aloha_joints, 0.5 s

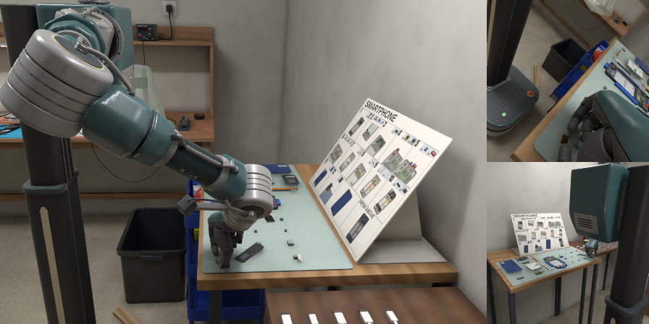R joints 70 80 -107 102 122 -58 -101, 325 -305 855, -6 -1 -100, -23 97 1, 8, tips 17 30 107, 18 63 108, 7 43 74, -10 40 66, -22 39 60. Torso joints 766. Base. Camera 308 -979 1306, 9 94 -33, 100 -8 2
[1.229, 1.398, -1.868, 1.783, 2.130, -1.013, -1.763, 0.09, 0.017, 0.030, 0.107, 0.018, 0.063, 0.108, 0.007, 0.043, 0.074, -0.010, 0.040, 0.066, -0.022, 0.039, 0.060, 0.766, 0.000, 0.000, 0.000]

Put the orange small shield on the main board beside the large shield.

[1.213, 1.387, -1.871, 1.769, 2.133, -0.998, -1.775, 0.09, 0.018, 0.030, 0.107, 0.017, 0.063, 0.108, 0.006, 0.043, 0.074, -0.010, 0.041, 0.066, -0.021, 0.039, 0.060, 0.766, 0.000, 0.000, 0.000]
